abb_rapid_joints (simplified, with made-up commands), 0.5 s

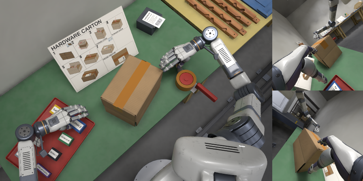R joints 17 46 -2 82 117 -93 -81, 474 -313 1002, 5 57 -82, 7 82 57, 96, tips 15 -12 123, 21 104 125, 4 106 126, -12 107 122, -28 104 102. L joints 45 47 -53 74 136 -75 -93, 521 187 971, -6 -58 -82, 8 81 -58, 96, tips 15 12 123, 21 -106 124, 4 -106 125, -13 -106 122, -28 -103 103. Torso joints 781. Base. Camera 133 133 2030, 31 -21 -93, -58 -82 0
T_ROB_R: MoveAbsJ [16.6,46.2,-1.5,81.7,117.4,-92.9,-80.6], v10, fine, tool0;
T_ROB_R: g_MoveTo 96.0;
T_ROB_R: Set_thumb [15.2,-12.1,123.1];
T_ROB_R: Set_index [20.8,104.0,124.8];
T_ROB_R: Set_middle [3.7,106.4,125.5];
T_ROB_R: Set_ring [-12.3,107.0,121.6];
T_ROB_R: Set_little [-27.9,104.5,102.1];
T_ROB_L: MoveAbsJ [45.1,47.4,-53.1,74.0,135.7,-75.4,-92.7], v10, fine, tool0;
T_ROB_L: g_MoveTo 96.0;
T_ROB_L: Set_thumb [14.8,12.2,123.0];
T_ROB_L: Set_index [21.1,-105.9,124.2];
T_ROB_L: Set_middle [3.9,-106.2,125.3];
T_ROB_L: Set_ring [-12.8,-106.5,121.6];
T_ROB_L: Set_little [-27.7,-102.5,103.3];
Set_torso [780.6];
Set_base [0.0,0.0,0.0];

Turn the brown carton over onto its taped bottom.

T_ROB_R: MoveAbsJ [16.5,46.2,-1.5,81.7,117.4,-92.8,-80.6], v200, fine, tool0;
T_ROB_R: Set_thumb [14.9,-11.4,122.9];
T_ROB_R: Set_index [20.9,104.9,124.8];
T_ROB_R: Set_middle [3.7,106.5,125.5];
T_ROB_R: Set_little [-28.3,103.9,102.9];
T_ROB_L: MoveAbsJ [45.2,47.3,-53.1,73.8,135.7,-75.5,-92.8], v150, fine, tool0;
T_ROB_L: Set_thumb [14.8,12.3,123.0];
T_ROB_L: Set_index [20.9,-106.2,123.5];
T_ROB_L: Set_middle [3.7,-106.6,124.6];
T_ROB_L: Set_ring [-12.9,-106.3,121.7];
T_ROB_L: Set_little [-28.0,-104.4,102.9];
Set_base [17.7,-146.1,14.4];
